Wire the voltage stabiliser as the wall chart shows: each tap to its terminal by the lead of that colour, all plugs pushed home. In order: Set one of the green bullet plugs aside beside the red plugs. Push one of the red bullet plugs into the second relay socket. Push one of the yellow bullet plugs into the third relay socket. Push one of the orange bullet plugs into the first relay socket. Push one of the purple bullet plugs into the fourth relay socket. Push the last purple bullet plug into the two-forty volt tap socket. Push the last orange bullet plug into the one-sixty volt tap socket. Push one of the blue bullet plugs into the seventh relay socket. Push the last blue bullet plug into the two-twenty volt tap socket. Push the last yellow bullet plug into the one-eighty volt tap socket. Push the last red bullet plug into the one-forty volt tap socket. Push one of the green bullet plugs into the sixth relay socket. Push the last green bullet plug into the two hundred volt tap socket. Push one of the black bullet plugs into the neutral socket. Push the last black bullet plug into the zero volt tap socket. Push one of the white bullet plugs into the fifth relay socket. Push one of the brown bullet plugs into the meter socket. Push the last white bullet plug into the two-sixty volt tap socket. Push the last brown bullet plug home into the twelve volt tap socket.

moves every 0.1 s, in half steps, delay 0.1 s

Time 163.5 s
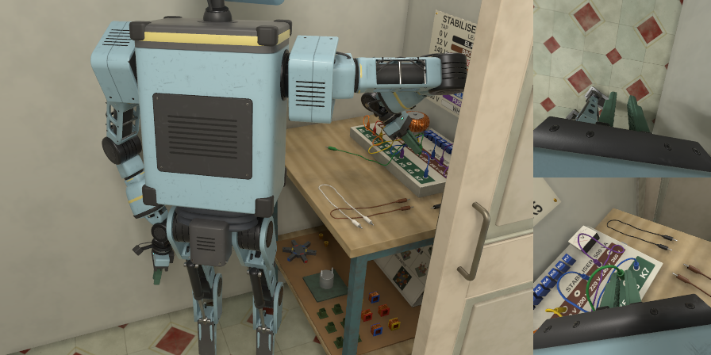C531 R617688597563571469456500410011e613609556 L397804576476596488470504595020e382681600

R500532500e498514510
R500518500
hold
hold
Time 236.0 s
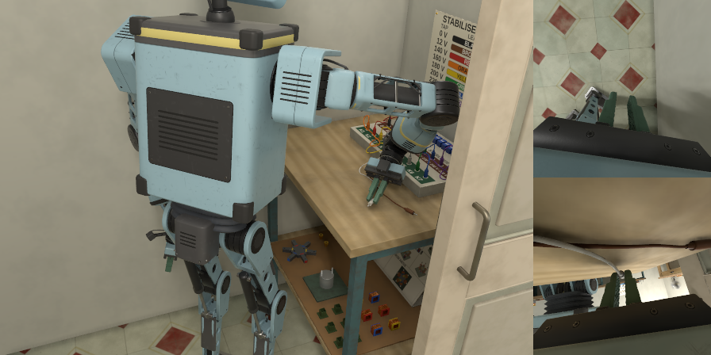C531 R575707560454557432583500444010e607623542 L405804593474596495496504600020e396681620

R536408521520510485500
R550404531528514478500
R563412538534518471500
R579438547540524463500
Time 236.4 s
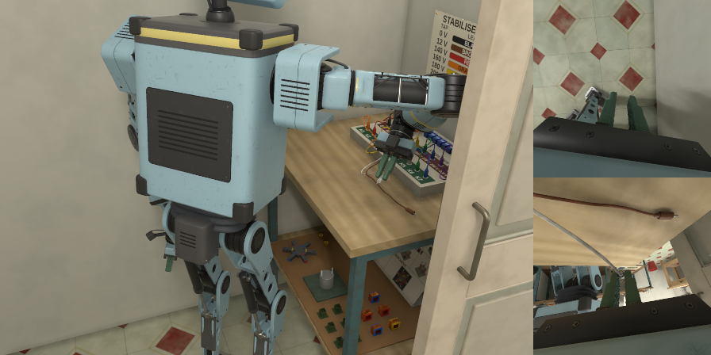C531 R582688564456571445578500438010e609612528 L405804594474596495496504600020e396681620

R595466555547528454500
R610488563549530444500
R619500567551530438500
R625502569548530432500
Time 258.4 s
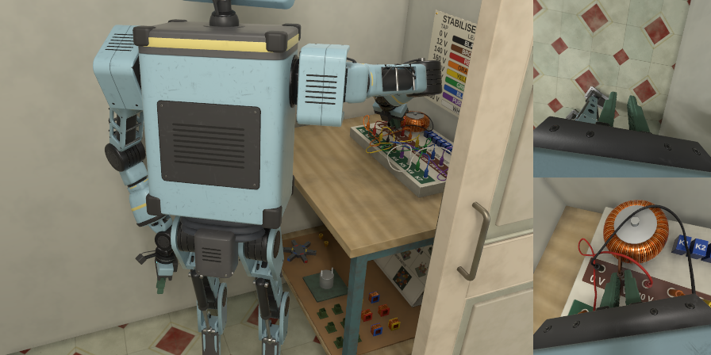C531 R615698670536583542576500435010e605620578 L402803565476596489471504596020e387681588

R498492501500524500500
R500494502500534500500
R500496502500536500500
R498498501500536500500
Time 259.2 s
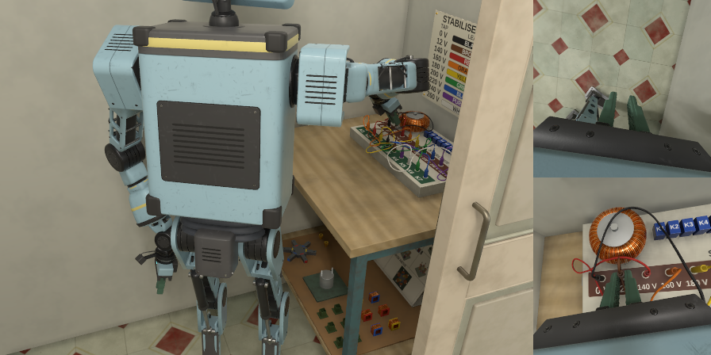C531 R615695670551583522540500408010e598621587 L402804565476596489471504596020e387681588

R500500502500536500500
R500500500500536500500
R500500500500538500500
R500500502500538500500
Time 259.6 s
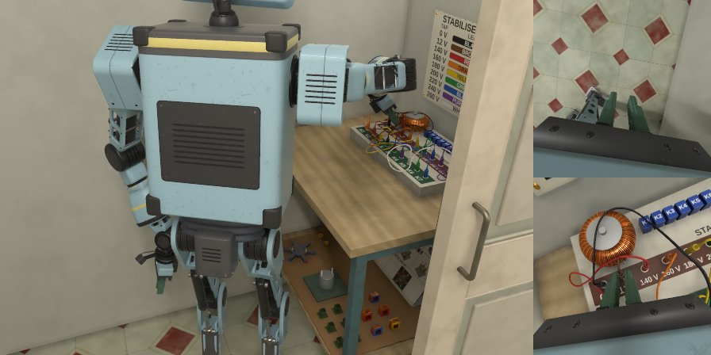C531 R615695670555583508514500401010e591623594 L402804565476596489471504596020e387681588

R500500502500534500500
R500500500500530500500
R500500500500518498500
hold
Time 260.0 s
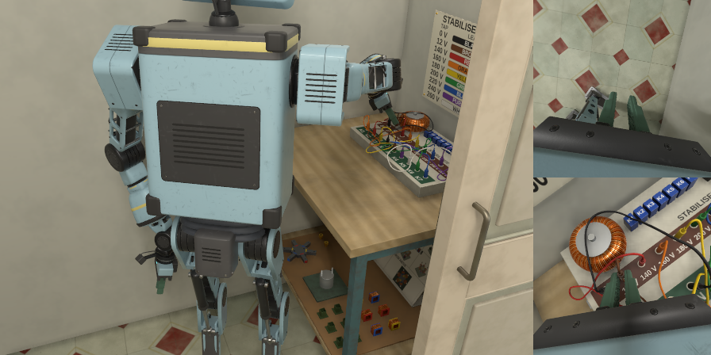C531 R615695670554584493488500401010e582625601 L402804565476596489471504596020e387681588

hold
R500498498500500500500
hold
hold
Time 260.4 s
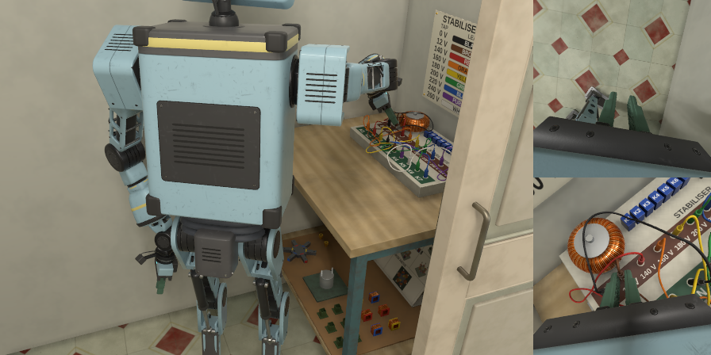C531 R615695670555583492485500401010e581625602 L402804565476596489471504596020e387681588

R501490502
R501480502
R500470500
R500468500
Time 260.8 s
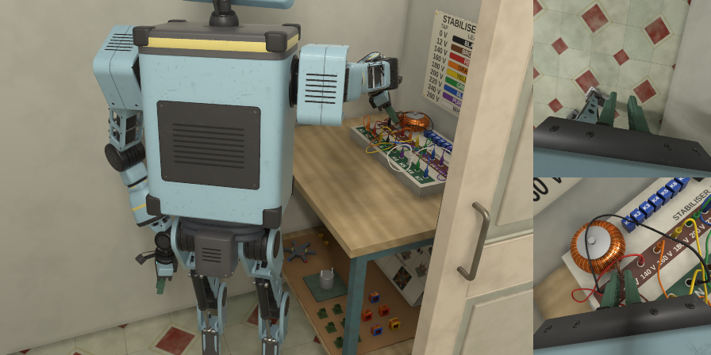C531 R615693670555583492485500401010e582624602 L402804565476596489471504596020e387681588

R500468500
R500474500
R500486500
hold
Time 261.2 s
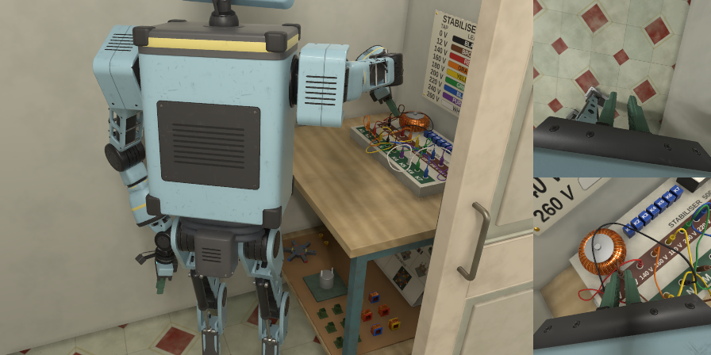C531 R615687670555583492485500401010e584621601 L402804565476596489471504596020e387681588

hold
hold
hold
R489488495
R477478492
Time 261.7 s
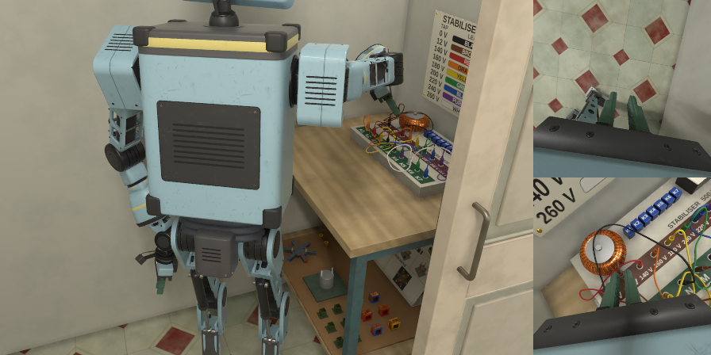C531 R615686670555583492485500401010e584620601 L402804565476596489471504596020e387681588

R471474491
R468478488
R469480490
R475486492
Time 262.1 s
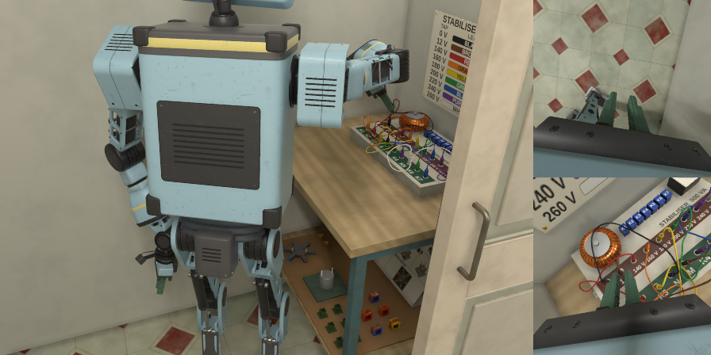C531 R609680668555583492485501401010e588617599 L402804565476596489471504596020e387681588

R485494494
R495498497
hold
hold
R513510505
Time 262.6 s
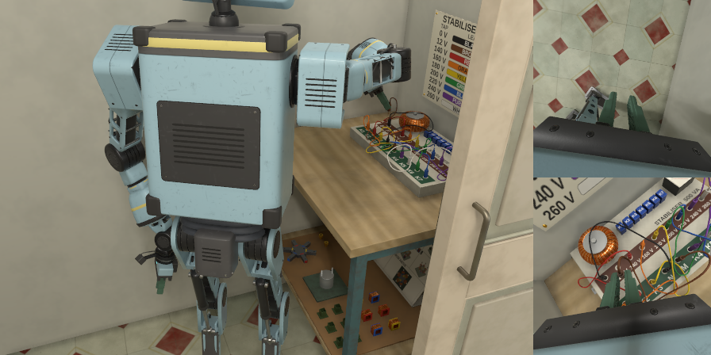C531 R606679667555583492485500401010e589616598 L402804565476596489471504596020e387681588

R524520510
R532532510
R534536511
R529540509
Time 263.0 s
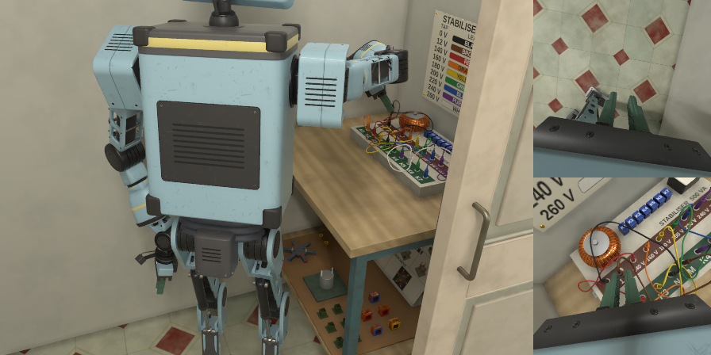C531 R610683669555583492485500401010e587618599 L402804565476596489471504596020e387681588

R519540507
R511536505
R505530503
R502518500
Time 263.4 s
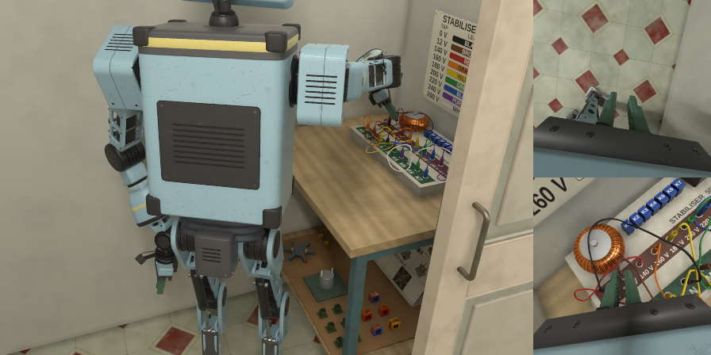C531 R615691670555583492485500401010e583623601 L402804565476596489471504596020e387681588

R500506500
hold
hold
R500506500
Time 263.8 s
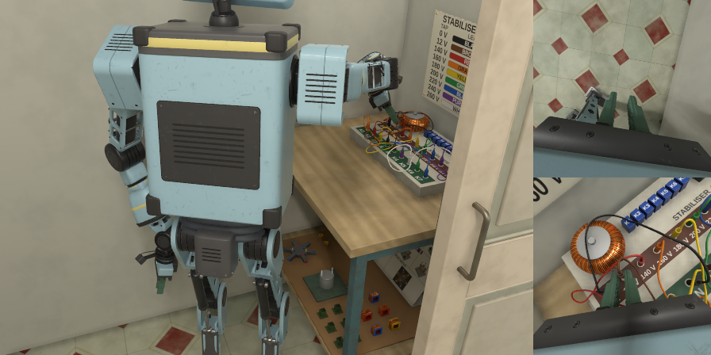C531 R615694670555583492485500401010e582625602 L402804565476596489471504596020e387681588

R502512500
R502514500500500502500
R500510500
R500510500
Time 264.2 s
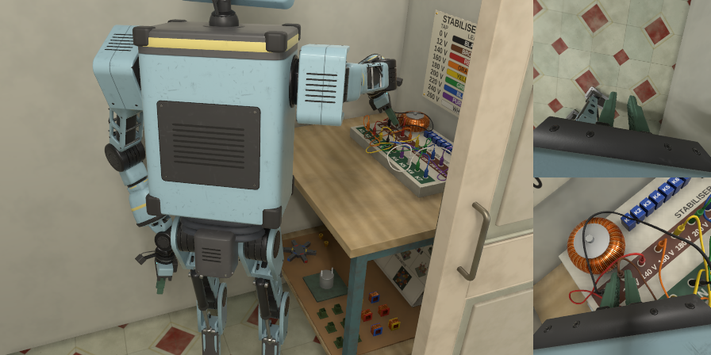C531 R616696670554584492485500401010e580626602 L402804565476596489471504596020e387681588

R500512500
R498512500
R498510500
hold
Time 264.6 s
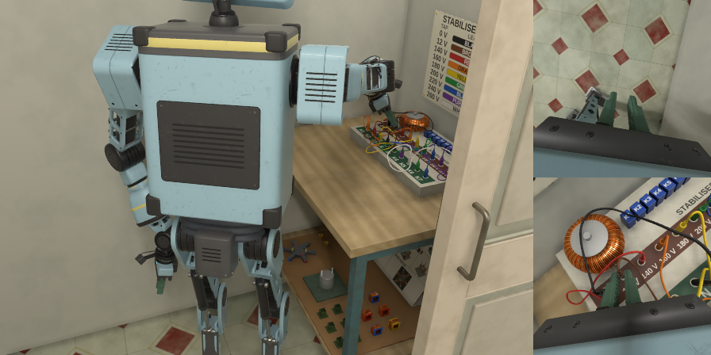C531 R615698670554584492485500401010e579627602 L402804565476596489471504596020e387681588

R502506499
hold
hold
R502512500
R502520500
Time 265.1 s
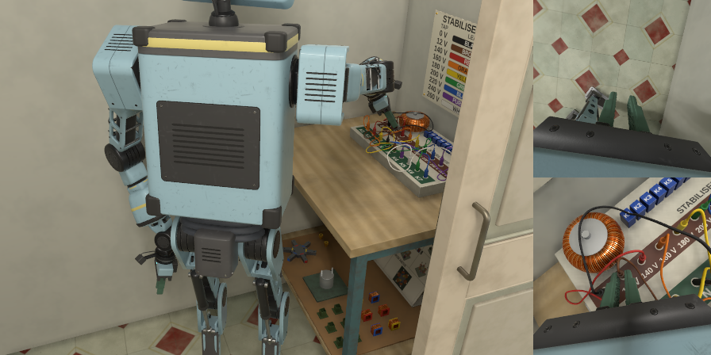C531 R615698670554584492485500401010e579627603 L402804565476596489471504596020e387681588

R502524500
R502524499
R502524499
hold
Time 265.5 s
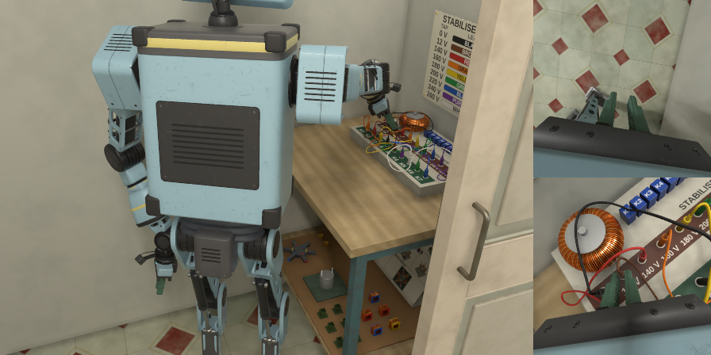C531 R615701670555583492485500401011e576629603 L402804565476596489471504596020e387681588

R502510499
R502504499
hold
hold
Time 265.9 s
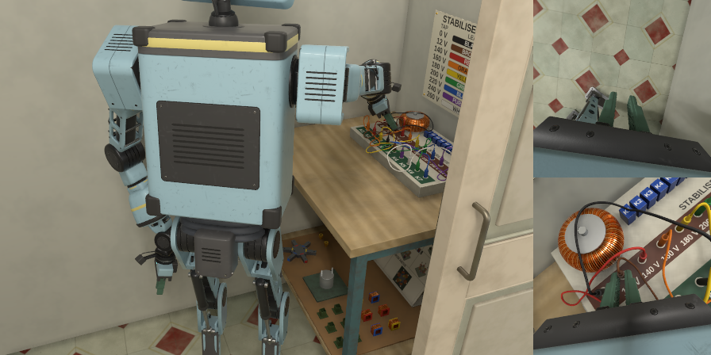C531 R615701670555583492485500401010e577629603 L402804565476596489471504596020e387681588

hold
hold
R502504500500500500519
hold
hold
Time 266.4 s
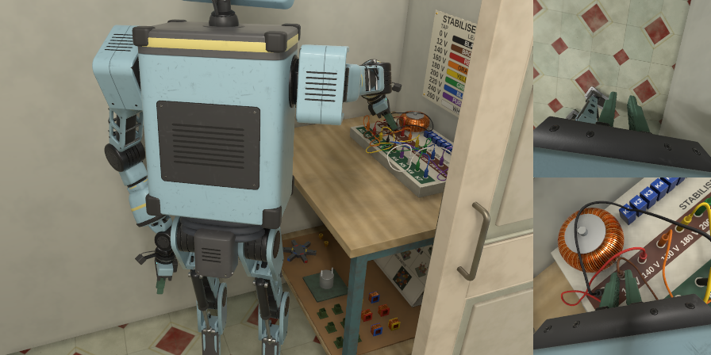C531 R615701670555583492485500401019e577629603 L402804565476596489471504596020e387681588

hold
R496494499
R494486499
R489472501
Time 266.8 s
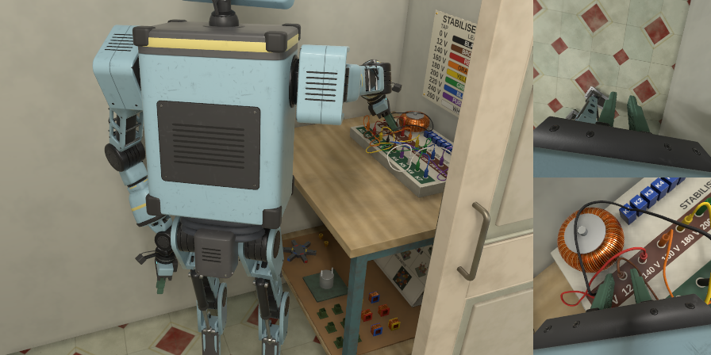C531 R615701670555583492485500401029e578629603 L402804565476596489471504596020e387681588

R483458504
R477446502500500500504
R471438499500498500500
R468440490499492498516
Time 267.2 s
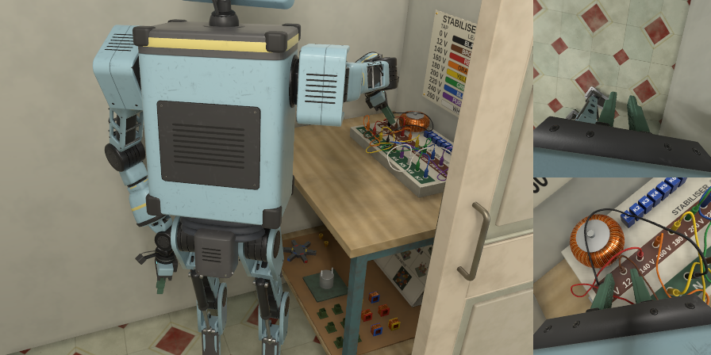C531 R611692671555583492485501401034e582624602 L402804565476596489471504596020e387681588

R463446476498482493500
R459452465498474491512
R456458454501466490500
R454468447501462488500
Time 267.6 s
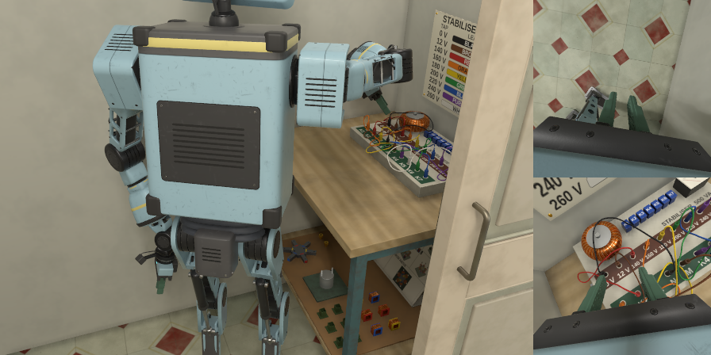C531 R604680666559581499498500400060e591616596 L402804565476596489471504596020e387681588

R449472442501460486500e543472453
R441474438502454484500
R437472432504450483500
R433474430504450483500
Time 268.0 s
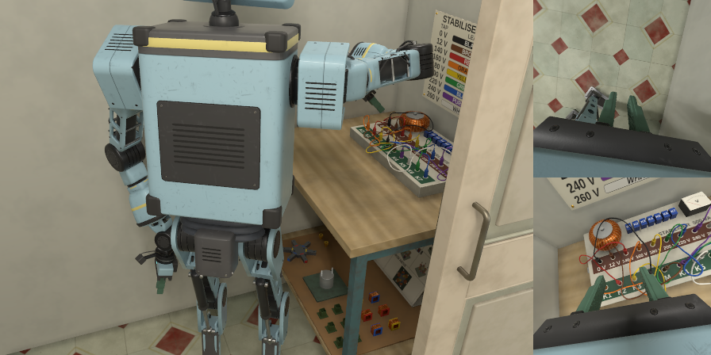C531 R592673654564574520529501404060e602610585 L402804565476596489471504596020e388681588

R435472432506452485500
R449478448505462489500
R467484469504474493500
R483494487
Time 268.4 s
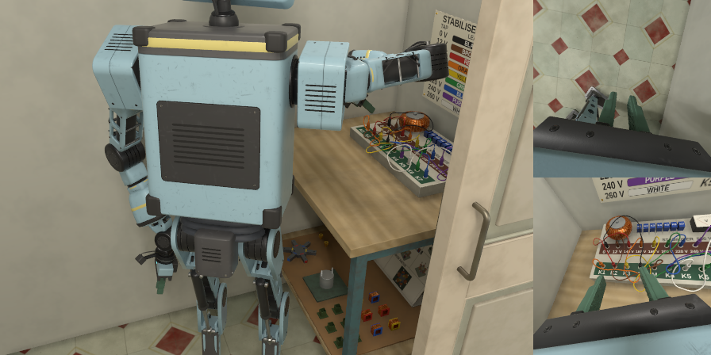C531 R579667640561566545559500419060e607608576 L402804565476596489471504596020e388681588

R495500497
R500502500500500500500
hold
hold
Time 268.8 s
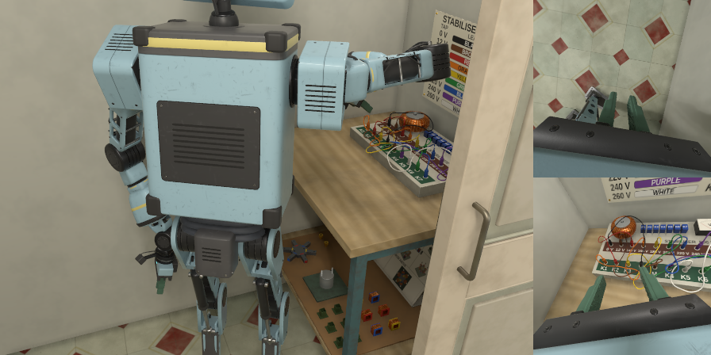C531 R577666638559564549563500423060e608608575 L402804565476596489471504596020e387681588

hold
hold
hold
hold
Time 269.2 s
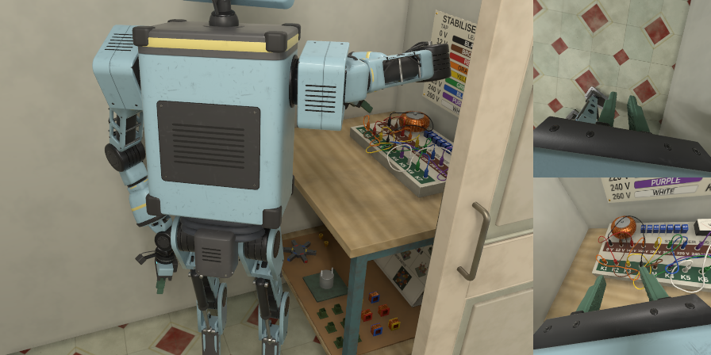C531 R577666638559564549563500423060e608608575 L402804565476596489471504596020e387681588

hold
hold
hold
hold
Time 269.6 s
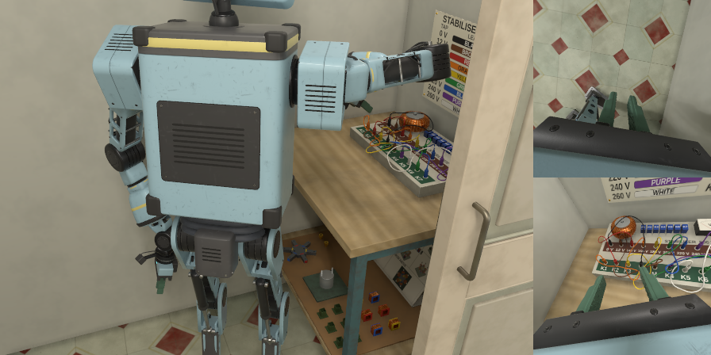C531 R577666638559564549563500423060e608608575 L402804565476596489471504596020e387681588

done
